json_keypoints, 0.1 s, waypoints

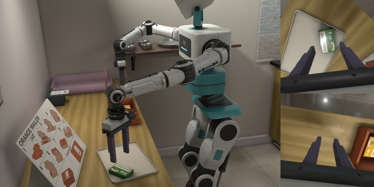R 467 -294 921, -1 -1 -100, 1 100 -1, 36. L 578 511 893, 0 0 -100, 71 70 0, 72. Base. Camera 657 1623 1554, -15 -93 -34, -98 17 -5
{"right": {"points": [468.1, -293.1, 1040.7, 467.0, -321.8, 920.9, 467.7, -266.0, 920.6]}, "left": {"points": [578.3, 511.0, 1013.1, 610.7, 543.0, 892.9, 545.3, 478.2, 893.2]}, "base": [0.0, 0.0, 0.000]}

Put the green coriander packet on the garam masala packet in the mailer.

{"right": {"points": [467.7, -293.2, 1040.9, 466.7, -321.9, 921.1, 467.3, -266.1, 920.7]}, "left": {"points": [578.4, 509.2, 1013.3, 611.3, 542.2, 893.5, 545.9, 477.5, 893.0]}, "base": [0.0, 0.0, 0.001]}
